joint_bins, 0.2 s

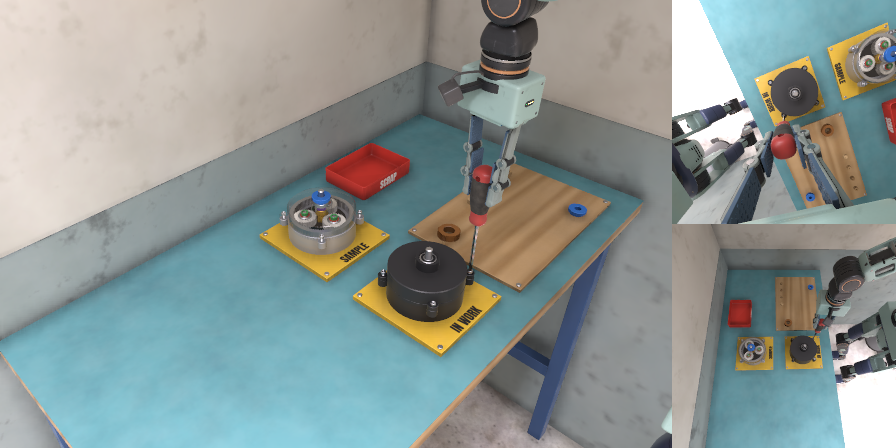R joints -13 12 -9 112 2 56 -81, 445 37 1094, 0 0 -100, 99 -11 0, 31. Torso joints 418. Base. Camera 83 720 1583, 56 -57 -60, -72 -70 -1

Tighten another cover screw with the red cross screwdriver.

122 130 119 126 132 129 211 0 128 128 128 128
